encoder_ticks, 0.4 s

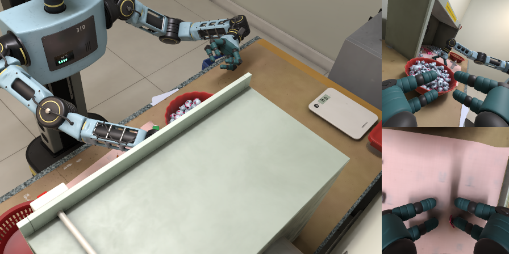R joints 77 -2 -58 33 68 -87 21, 618 -18 -3, 1 25 -97, 99 14 4, 26, tips 19 -21 109, 19 21 109, -19 21 109, -19 -19 107. L joints 13 46 22 88 -56 90 -128, 476 344 177, 35 -93 -7, -84 -35 42, 24, tips 19 20 109, 19 -20 109, -19 -20 109, -19 20 109. Torso joints 509. Camera 1097 -513 1062, -41 50 -76, 71 70 8
2920,2029,1387,2426,2826,1053,2292,26,19,-21,109,19,21,109,-19,21,109,-19,-19,107,2198,2570,2303,3051,1415,3074,588,24,19,20,109,19,-20,109,-19,-20,109,-19,20,109,509

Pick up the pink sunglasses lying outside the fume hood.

2934,2013,1376,2408,2820,1033,2261,26,19,-21,109,19,22,109,-19,21,109,-19,-24,112,2198,2570,2304,3052,1416,3074,589,24,19,20,109,19,-20,109,-19,-20,109,-19,20,109,509
